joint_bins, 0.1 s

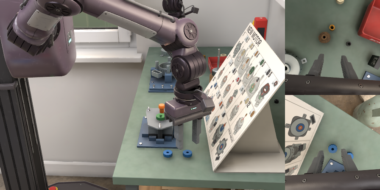R joints -39 132 19 101 -56 25 13, 477 -383 47, 0 0 -100, -89 -46 0, 40. L joints 115 55 -121 96 -67 -1 -38, 567 331 58, 29 6 -96, 22 -98 1, 40. Torso joints 631. Base. Camera 363 -1192 571, 0 90 -43, 100 -2 -4

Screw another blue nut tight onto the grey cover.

125 128 128 127 130 127 128 93 128 128 128 128 128 128 128 92 128 128 128 128
